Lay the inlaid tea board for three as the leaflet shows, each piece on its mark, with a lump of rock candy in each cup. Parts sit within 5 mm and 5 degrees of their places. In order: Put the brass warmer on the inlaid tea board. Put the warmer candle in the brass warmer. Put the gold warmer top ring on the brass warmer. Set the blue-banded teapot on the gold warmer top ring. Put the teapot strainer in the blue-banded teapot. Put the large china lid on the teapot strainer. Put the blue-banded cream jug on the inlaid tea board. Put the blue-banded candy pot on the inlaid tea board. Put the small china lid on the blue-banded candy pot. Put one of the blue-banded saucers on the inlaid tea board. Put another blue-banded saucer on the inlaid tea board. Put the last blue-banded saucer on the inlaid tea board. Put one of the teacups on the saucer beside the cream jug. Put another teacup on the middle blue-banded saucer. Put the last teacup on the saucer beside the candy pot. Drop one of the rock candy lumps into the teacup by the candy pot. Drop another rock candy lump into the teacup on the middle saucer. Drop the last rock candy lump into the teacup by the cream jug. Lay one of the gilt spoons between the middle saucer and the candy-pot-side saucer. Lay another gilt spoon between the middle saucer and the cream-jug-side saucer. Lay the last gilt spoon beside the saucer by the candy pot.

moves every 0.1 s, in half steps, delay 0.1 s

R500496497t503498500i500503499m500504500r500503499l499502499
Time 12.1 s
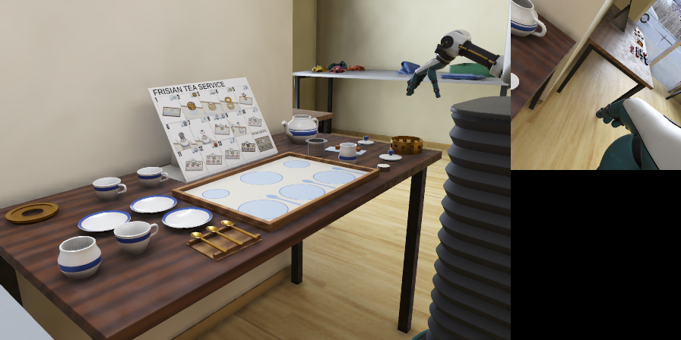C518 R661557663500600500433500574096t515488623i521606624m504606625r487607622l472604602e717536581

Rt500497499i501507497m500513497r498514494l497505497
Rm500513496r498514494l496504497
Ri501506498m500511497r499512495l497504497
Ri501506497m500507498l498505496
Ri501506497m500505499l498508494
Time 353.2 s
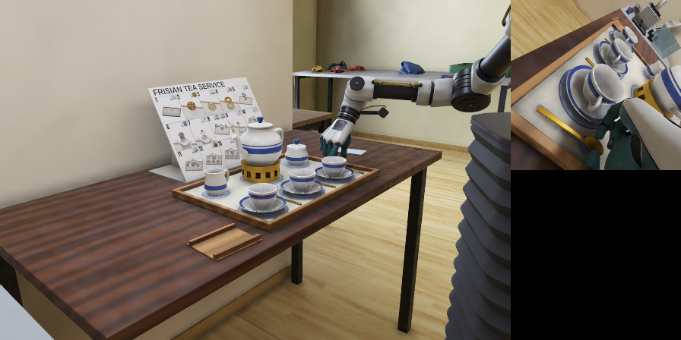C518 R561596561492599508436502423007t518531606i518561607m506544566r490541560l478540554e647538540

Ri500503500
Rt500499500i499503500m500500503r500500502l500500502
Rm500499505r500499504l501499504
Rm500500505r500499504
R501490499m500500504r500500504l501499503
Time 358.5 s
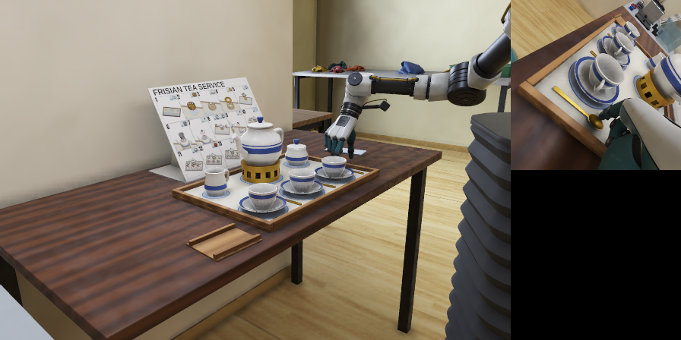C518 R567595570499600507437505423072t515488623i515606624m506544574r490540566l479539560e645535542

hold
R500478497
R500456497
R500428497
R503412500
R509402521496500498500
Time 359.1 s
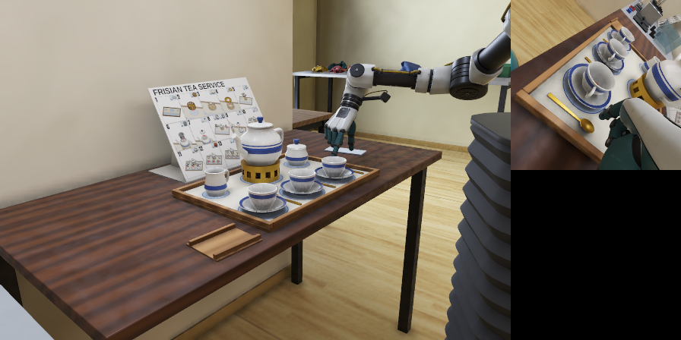C518 R567586570499600507437505423072t515488623i515606624m506544574r490540566l479539560e647531545

R517404544493500498500
R525428567490500498500
R529454574492500500500
R528476570
R523484553496500498500
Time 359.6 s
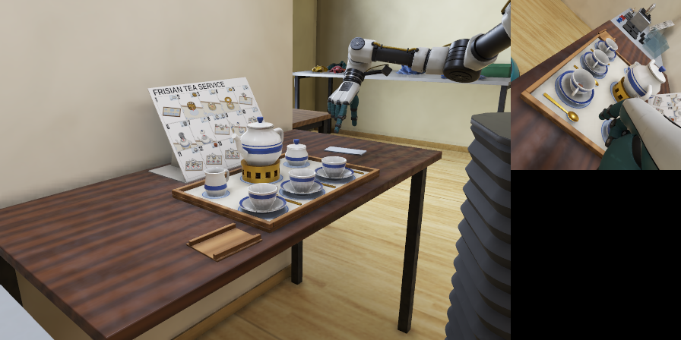C518 R572570583500600501437501423072t515488623i515606624m506544574r490540566l479539560e646520551

R515490530
hold
hold
hold
hold
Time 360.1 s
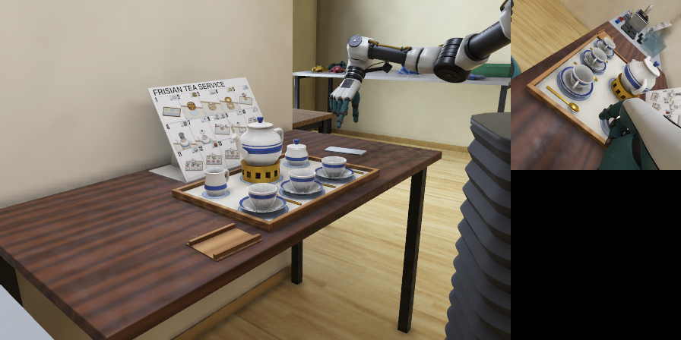C518 R574569589500600500437500423072t515488623i515606624m506544574r490540566l479539560e639519550

hold
R503496494
hold
hold
hold
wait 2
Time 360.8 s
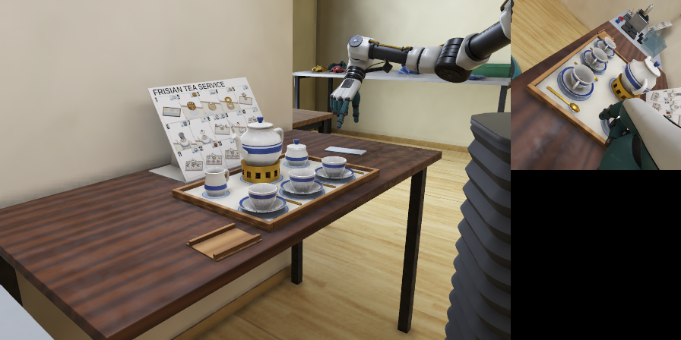C518 R574569589500600500437500423072t515488623i515606624m506544574r490540566l479539560e640519551

hold
hold
hold
hold
hold
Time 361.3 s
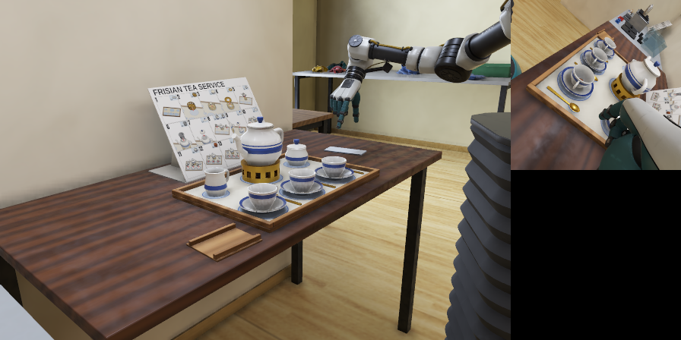C518 R574569589500600500437500423072t515488623i515606624m506544574r490540566l479539560e640519551

done
